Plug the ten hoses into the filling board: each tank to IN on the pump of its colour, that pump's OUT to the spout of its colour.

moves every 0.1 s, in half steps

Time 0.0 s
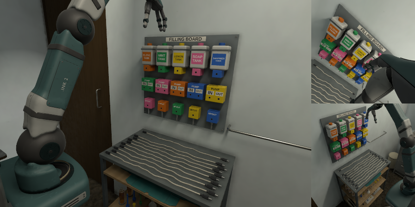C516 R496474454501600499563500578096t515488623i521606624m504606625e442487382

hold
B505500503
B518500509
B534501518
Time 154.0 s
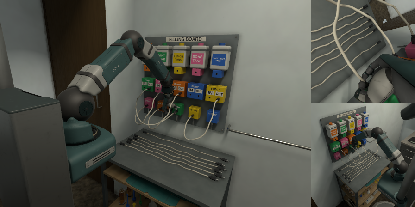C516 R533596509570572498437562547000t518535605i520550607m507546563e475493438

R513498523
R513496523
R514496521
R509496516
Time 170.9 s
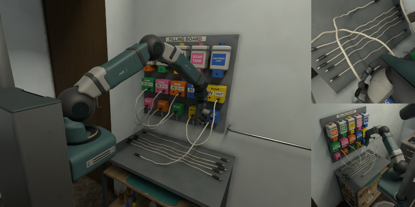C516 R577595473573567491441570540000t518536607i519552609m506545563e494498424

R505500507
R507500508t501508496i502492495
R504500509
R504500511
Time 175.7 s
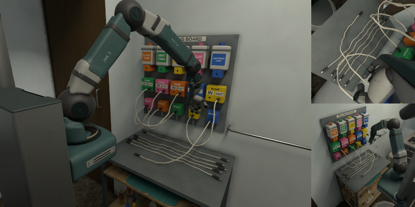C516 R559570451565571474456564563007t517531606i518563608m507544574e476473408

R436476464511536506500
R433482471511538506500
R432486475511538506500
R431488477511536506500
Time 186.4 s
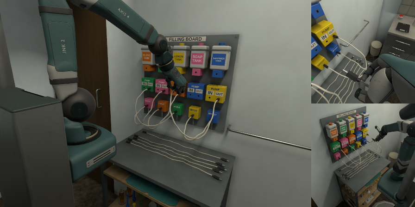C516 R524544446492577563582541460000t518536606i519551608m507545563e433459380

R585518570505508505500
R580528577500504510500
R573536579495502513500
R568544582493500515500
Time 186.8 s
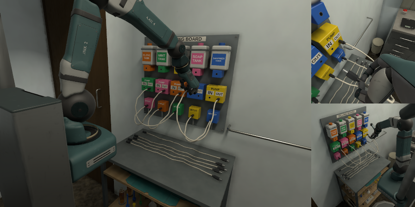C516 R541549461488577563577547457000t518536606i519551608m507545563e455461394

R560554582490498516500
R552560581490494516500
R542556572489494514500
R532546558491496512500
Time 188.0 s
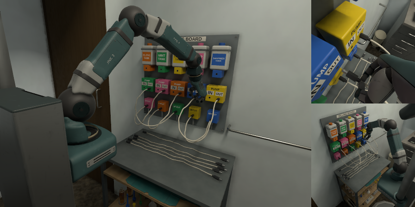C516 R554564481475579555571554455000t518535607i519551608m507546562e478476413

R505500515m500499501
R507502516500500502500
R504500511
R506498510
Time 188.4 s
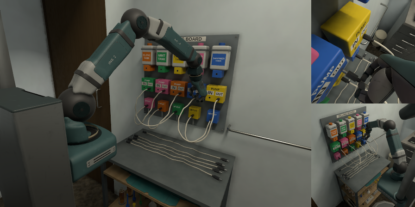C516 R555564484474579555571554455000t518535607i519551608m507545563e480478415

R506500510500498500500
R505500507
hold
Rt501509496i502491494
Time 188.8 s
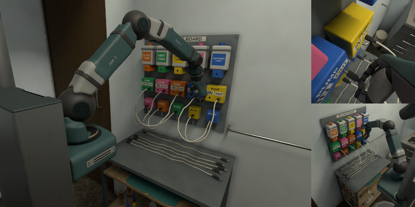C516 R556564485474579555571554455000t518535607i519551608m507545563e481479416

Rt501511495i503490493
Rt501508496i502492494
Rt501509496i502491494
R502500500503504497500t501511494i503489492
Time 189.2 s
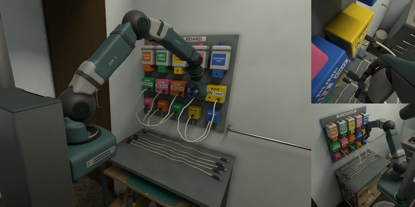C516 R556564485474579555571554455000t518535606i519551608m507545563e480479416

R506498501510508492500t501513493i503488491
R510496508510508490500t501514492i503486490
R515498517t502516491i504485489
R517500526502500498500
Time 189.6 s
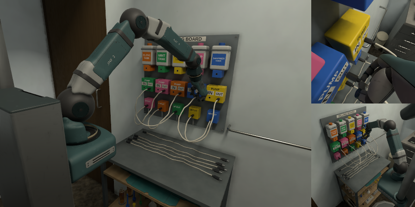C516 R558563487480577560572554455000t518536606i519551608m507545563e479478415

R516502530
R518498530
R522500531
R518502529500498500500
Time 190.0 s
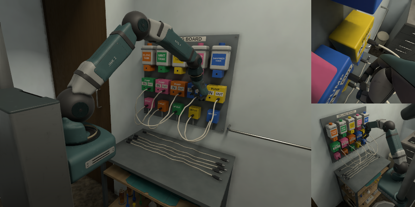C516 R559563489480577561572554455000t514536605i519552608m507545563e481480417

R513502527i504484488
R511500527
R511500525
R510500519
R507502508
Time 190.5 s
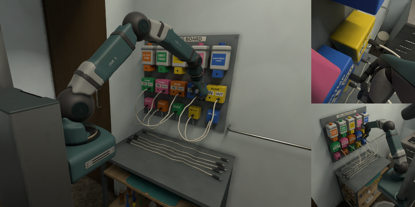C516 R559563489480577561571554455000t512537605i519553608m507545563e481480417

R502504500500500500500
R499504496
R499502496
R498502498
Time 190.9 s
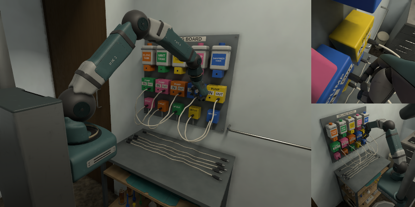C516 R559563489480577561572554455000t513536605i519552608m507545563e480479416

hold
R501502496500500500500
hold
hold
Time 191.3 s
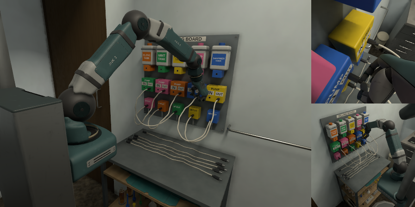C516 R559564488480577561572553455000t513536605i519552608m507545563e480479416

R498500498
Rt506514493i503486490m500500501
Rt505507497i501495495m500498503
Rt505499500i500506498m499500506
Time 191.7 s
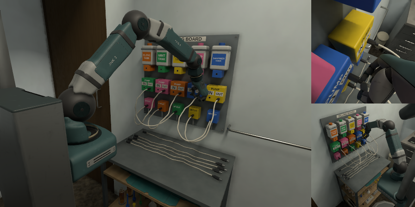C516 R559564488480577561572553455000t513536605i519552608m507544564e480479416

R498500498t505496501i499509499m500499506
R500500500i499510500m500500505
Rt502497501i499506501m500500502
Ri500501501m500500502
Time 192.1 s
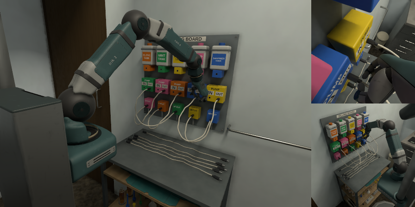C516 R559564488480577561572553455005t518532606i518562607m507543570e480479416

Rm500500504
R498492491i500499500
R499478475500502500500t500501500
R489458455t499501500
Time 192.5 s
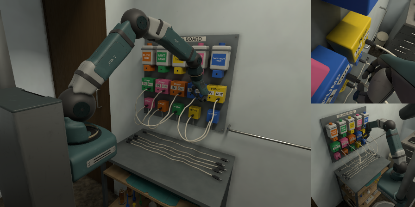C516 R559562486481577561571553455006t518531607i518562608m507543574e479478414

R474442439498500498500
R461430432497494497500
R453426433495490497500
R451430432495486495500
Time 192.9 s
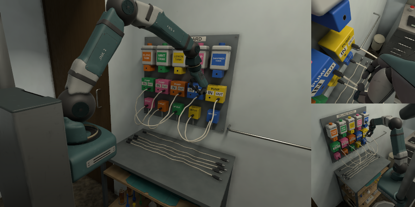C516 R552548473481579559574551456005t518532607i518562608m507543574e468468404

R452436426493484492500
R459446415490478492500
R469464405486474491500
R481478398484472490500
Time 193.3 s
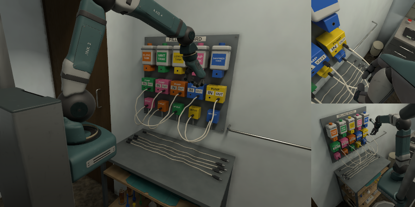C516 R543538456478583551583543465005t518532607i518562608m507543574e455461392

R488488395482470490500
R489492391482470490500
R491494390480470488500
R496504397480470488500
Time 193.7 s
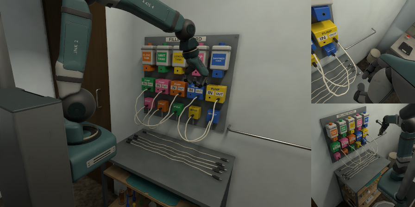C516 R540536433476591535592532478005t517532607i518562608m507543574e445459385

R503522409480468489500
R516546428480468489500
R526570446482468490500
R531586460482468488500
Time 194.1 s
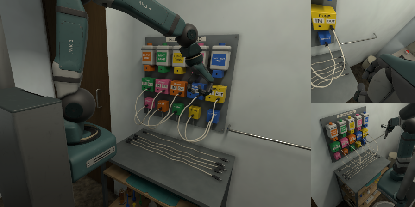C516 R541542419477596519597524494005t517532607i518562608m507543574e445459384

R533592468482468488500
R535594471482468488500
R535594473482468488500
R533594472482468488500
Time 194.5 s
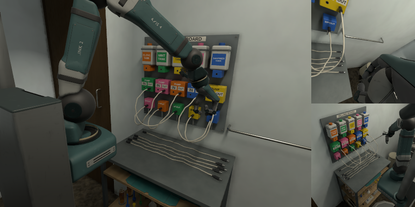C516 R549564411484599500597516517005t518532607i518562608m507543574e457461386

R532590474482470488500
R532592474482470488500
R532592474482470488500
R531596480483470486500
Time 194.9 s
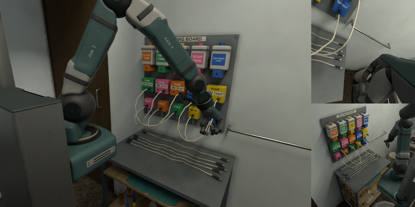C516 R556584405493598484592512536005t518532607i518562608m507543574e472467388

R528600492483470486500
R523604505485472484500
R521606517487474483500
R517606524491478484500
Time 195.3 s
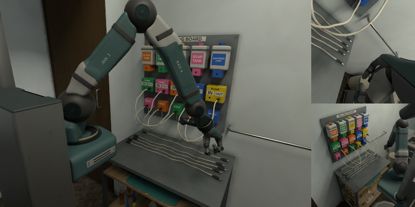C516 R562605405508596473584508553005t518532607i518562608m507543574e489477392

R516606530493478484500
R518602539493480484500
R524596548495480487500
R532586560496482489500
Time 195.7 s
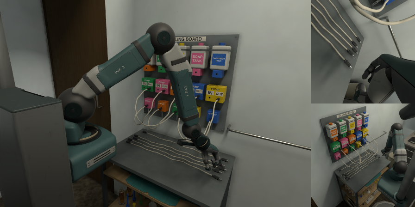C516 R567626412521593470576503565005t518532607i518562608m507543574e503494398

R540574572498484491500
R541560574499486494500
R538544570501488496500
R528526551
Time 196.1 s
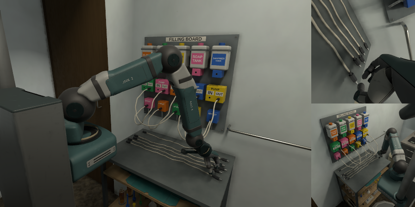C516 R575639424528592471569501572005t518532607i518562608m507543574e510508406

R513510527502498498500
hold
hold
hold
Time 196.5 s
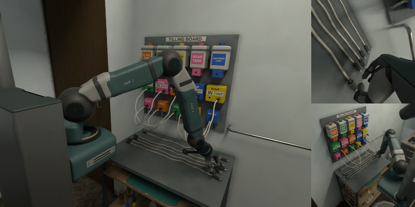C516 R577641429529592473568500573005t518532607i518562608m507543574e511511408

hold
R494526507500498500500
R489550512500496500500
R489554512
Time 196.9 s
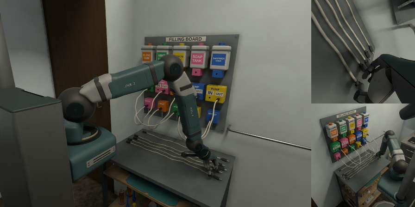C516 R576647431530592473567500574005t518532607i518562608m507543574e512515409

R492538509
R495518503
R496506501
hold
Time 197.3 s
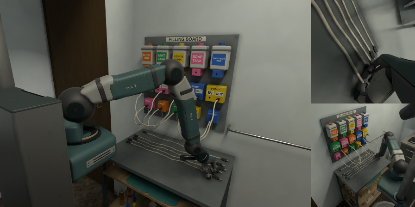C516 R575651431530592474567500575005t517532607i518561607m507543574e513519410

hold
Rt501504500i501496501
hold
Ri500495501
Rt500502500i500495500
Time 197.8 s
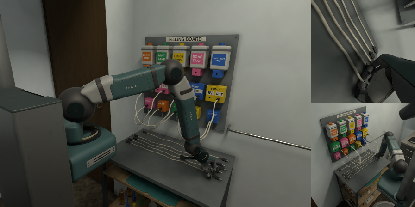C516 R575650432530592474567500575000t518536607i519558608m507543574e513519410

Rt500502500i500495500
Ri501495500
Rt500503500i500501500
Ri500501500
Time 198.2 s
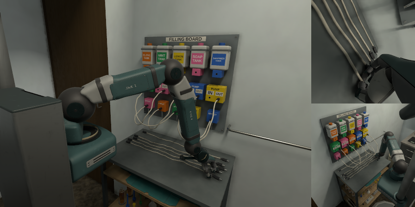C516 R575650432530592474567500575000t518537607i519555608m507543574e513519410

Rt500505500
Rt500504500
Rt500504500
R502504498t501503498i501496498m500500499
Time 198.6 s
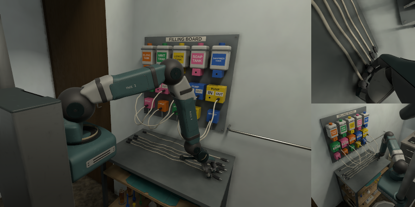C516 R575650431530592474567500575000t517539607i519557608m507543574e513519410

Rt501508494i501491495m500500497
Rt502514490i503486491
Rt502515490i503486491m500500497
R500494498i503486492m500500497
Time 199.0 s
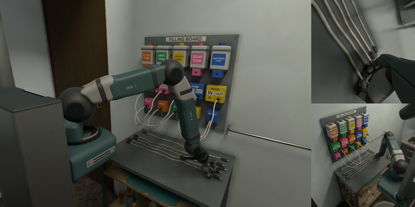C516 R575651431530592474567500575000t518540606i519556607m507544571e513519410

R499486496t502514491m500500497
R499472496t502513492i503487493m500500497
R497460495t501509495i502491496m500500497
R497444493t500506497i501494497m500500497
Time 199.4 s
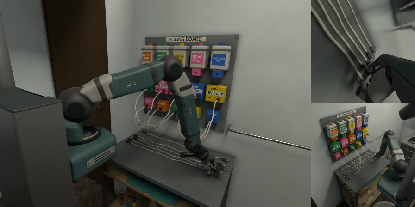C516 R575647431530592474567500575000t518540606i519556607m507544568e512514410

R496440491m500500497
R497460493i501493497m500500497
R498486498500500500500m500501498
Rm500501498
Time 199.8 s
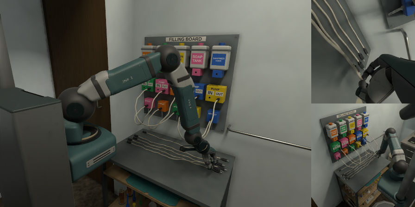C516 R574637430530592473567500574000t518540607i519556608m507544564e509507408

hold
hold
R483476474492496500500
R466452450485492501500
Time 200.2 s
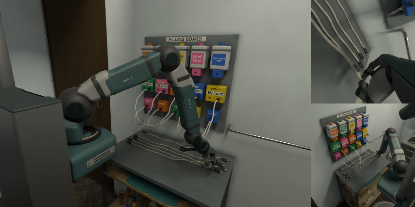C516 R573636428530591472566502575000t518539607i519556608m507545563e508505407

R456434439481488502500t501508495i501492496
R451426442479484502500t501510494i501491495
R450418456479480502500t501511493i502490494
R449410469479478504500t501513492i502488493
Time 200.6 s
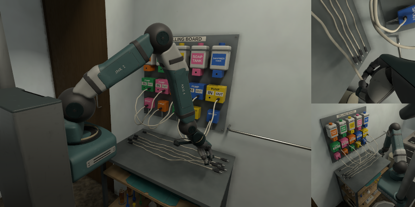C516 R563621417533587463557513581000t519540607i521556608m507545563e499489401

R451404479479476504500t501514491i501487492
R452402488479474502500t500516490i498486491
R452402494481474502500t501515491
R452402496481474502500t502515490
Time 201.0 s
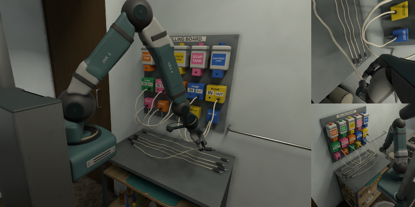C516 R553601414540581458542525587000t518540606i519555608m507545563e481473396

R452402496481472502500
R453402500481470502500
R457406509482468500500
R461410518484466497500
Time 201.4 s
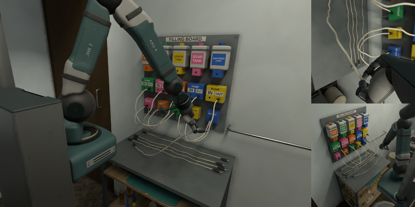C516 R544580415549576457523537590000t518540606i519555608m507545563e460462390

R464416525485466495500
R467420530487466493500
R470424533488466491500
R472426535488466491500
